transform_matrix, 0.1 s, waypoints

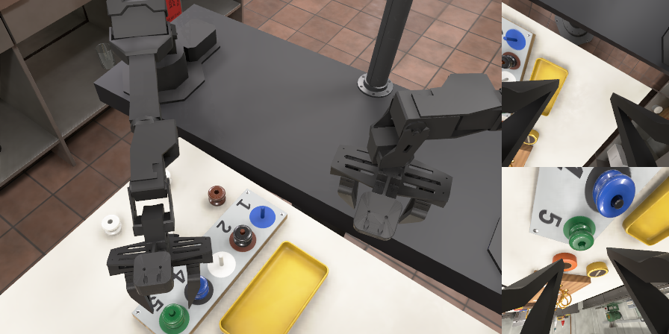R 537 -37 78, 38 34 -86, -66 75 0, 55. L 285 171 198, -2 4 -100, -17 98 5, 66. Camera 682 208 768, -51 -33 -80, -55 84 0
right matrix: -0.642 -0.664 0.384 0.537 -0.570 0.748 0.339 -0.037 -0.512 -0.001 -0.859 0.078; gripper: 0.055
left matrix: -0.986 -0.167 -0.020 0.285 -0.168 0.985 0.043 0.171 0.012 0.045 -0.999 0.198; gripper: 0.066

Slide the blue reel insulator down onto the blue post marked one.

right matrix: -0.645 -0.666 0.374 0.528 -0.578 0.746 0.331 -0.038 -0.499 -0.003 -0.866 0.085
left matrix: -0.987 -0.160 -0.018 0.285 -0.160 0.986 0.042 0.171 0.011 0.044 -0.999 0.198
